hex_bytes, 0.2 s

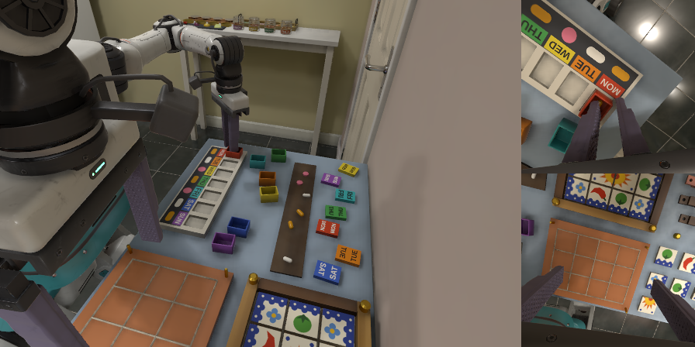R -134 281 169, 0 100 0, -14 0 -99, 128. L -71 467 720, 0 100 -1, -51 0 86, 24. Base. Camera 504, 2 62 78, 100 -3 0

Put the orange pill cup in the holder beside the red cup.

8008008008008008000007FA7F176E800800800D0D800800800
